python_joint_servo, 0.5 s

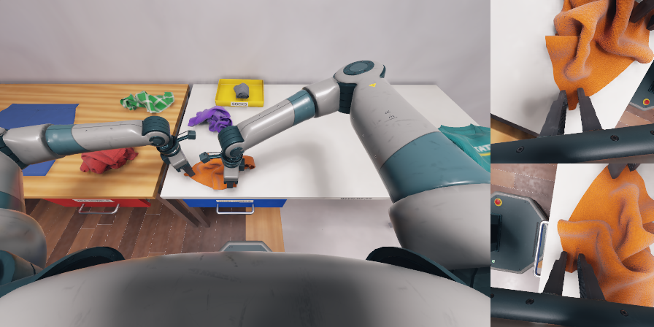R joints 86 9 -112 115 74 -66 19, 421 64 816, 0 11 -99, 100 4 0, 21. L joints 71 54 -94 125 68 -75 17, 475 238 816, 5 -9 -99, -84 -55 0, 21. Torso joints 715. Base. Head 0 57. Camera 123 2 1427, 54 0 -84, 0 -100 0
right.servo_j([1.499, 0.150, -1.953, 2.014, 1.287, -1.151, 0.323])
right.gripper.move(0.021)
left.servo_j([1.237, 0.943, -1.633, 2.184, 1.186, -1.315, 0.291])
left.gripper.move(0.021)
torso.move(0.715)
base.move(0.000, 0.000, 0.000)
head.move(0.001, 1.000)

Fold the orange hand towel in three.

right.servo_j([1.498, 0.152, -1.952, 1.994, 1.297, -1.147, 0.300])
right.gripper.move(0.011)
left.servo_j([1.234, 0.929, -1.632, 2.167, 1.179, -1.312, 0.290])
left.gripper.move(0.011)
head.move(-0.001, 0.999)
